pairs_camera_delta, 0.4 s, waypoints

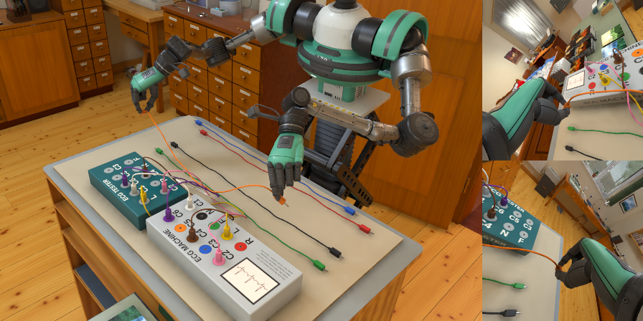R -307 -161 1361, -19 76 62, -87 16 -47, 1, tips 15 34 124, 16 56 125, 7 45 63, -10 42 56, -22 41 51. L 89 75 1003, 5 95 31, 34 -31 89, 0, tips 16 -38 124, 16 -59 125, 7 -45 63, -10 -43 56, -22 -42 51. Camera 1613, 2 -83 -55

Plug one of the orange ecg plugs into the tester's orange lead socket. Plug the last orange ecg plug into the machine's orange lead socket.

R: position x=-17 y=+35 z=-79 rotation rx=-19.1 ry=+10.0 rz=-3.9 grip=-1 thumb thumb_x=+3 thumb_y=+27 thumb_z=-11 index index_x=+6 index_y=-27 index_z=-14 middle middle_x=+0 middle_y=+0 middle_z=+0 ring ring_x=-1 ring_y=+0 ring_z=+0 little little_x=+1 little_y=-1 little_z=+1 | L: position x=-89 y=-12 z=-11 rotation rx=+5.3 ry=-22.2 rz=+11.3 thumb thumb_x=+3 thumb_y=-26 thumb_z=-12 index index_x=+5 index_y=+27 index_z=-13 middle middle_x=+0 middle_y=+1 middle_z=+0 ring ring_x=+0 ring_y=+0 ring_z=+0 little little_x=+1 little_y=+1 little_z=+1
